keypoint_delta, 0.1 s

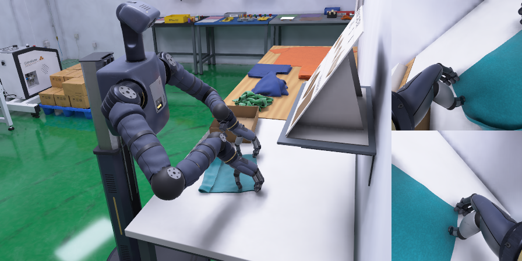R 139 758 1102, 2 100 0, 99 -2 -12, 42, tips 15 18 124, 21 75 126, 4 75 125, -13 76 122, -28 78 110. L 168 758 1339, 2 100 -1, -98 2 18, 42, tips 15 -18 124, 21 -75 125, 4 -75 125, -13 -76 122, -27 -78 109. Base. Camera 1575, -3 42 91, 100 8 0

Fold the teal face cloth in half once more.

R500502499495501501504500500t500500500i500500499r500500500l500500500 L500503500504499499495499500t500499501i500500500m500500500r500500500l500499500 B500500500
